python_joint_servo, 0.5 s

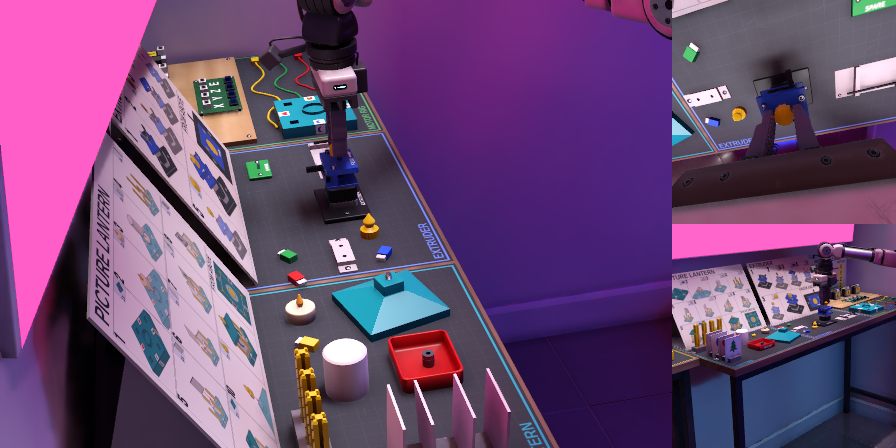R joints 46 88 -81 105 90 -99 46, 729 49 101, 1 0 -100, 22 -97 0, 24. Torso joints 577. Camera 614 1486 763, 8 -87 -48, -100 -5 -7
arm.servo_j([0.811, 1.530, -1.419, 1.841, 1.567, -1.725, 0.801])
arm.gripper.move(0.024)
torso.move(0.577)

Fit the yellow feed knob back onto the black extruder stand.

arm.servo_j([0.813, 1.520, -1.429, 1.842, 1.558, -1.719, 0.799])
arm.gripper.move(0.000)
